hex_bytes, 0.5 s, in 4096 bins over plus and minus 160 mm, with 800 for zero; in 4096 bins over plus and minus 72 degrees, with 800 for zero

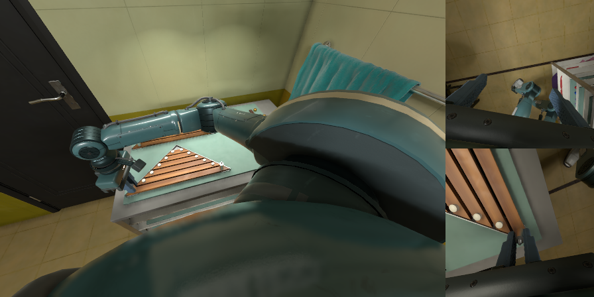R -303 455 236, 0 100 0, 13 0 -99, 14. L -486 266 -246, -1 100 0, 13 0 99, 110. Base. Head -51 48. Camera 503, 0 75 67, 100 0 0

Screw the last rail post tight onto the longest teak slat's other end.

7FF80180080D808E5EED6800800800800800800000800800800800800
